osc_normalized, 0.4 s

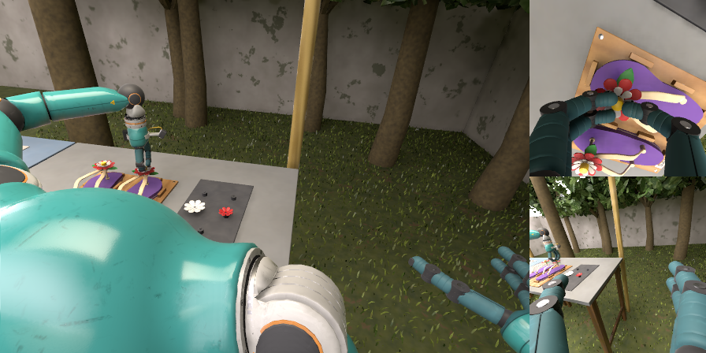R 232 -452 256, 87 48 -7, 48 -88 -8, 126, tips 0 -75 146, 12 74 147, -12 74 147. L 543 348 80, 0 0 -100, -86 -50 0, 5, tips 0 13 130, 12 -8 131, -12 -10 131. Base. Camera -135 -252 551, 83 23 -50, 30 -95 6

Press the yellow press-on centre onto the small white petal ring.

[0.000, 0.000, 0.000, 0.000, 0.000, 0.000, -1.00, 0.000, 0.000, 0.000, 0.000, 0.000, 0.000, 0.000, 0.000, 0.000, 0.000, -0.001, -0.041, 0.000, 0.000, 0.000, 1.00, 0.000, 0.000, 0.000, 0.000, 0.000, 0.000, 0.000, 0.000, 0.000, 0.000, 0.000, 0.000]
